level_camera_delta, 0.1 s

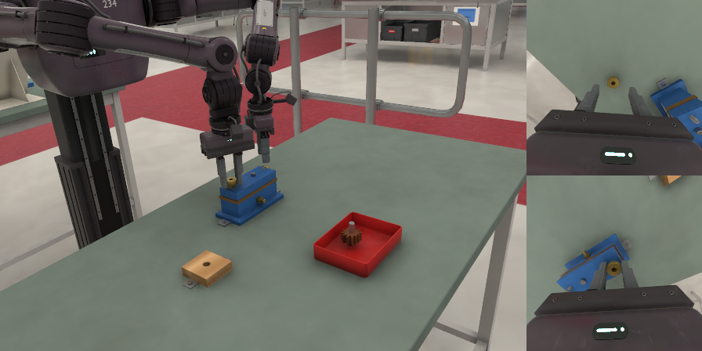R -103 454 968, 0 100 0, -90 0 -43, 26. L -30 489 1203, 0 100 0, 19 0 -98, 54. Base. Camera 552, -3 42 91, 100 6 0

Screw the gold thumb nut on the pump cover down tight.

R500501500500554500474 L500500500 B500500500
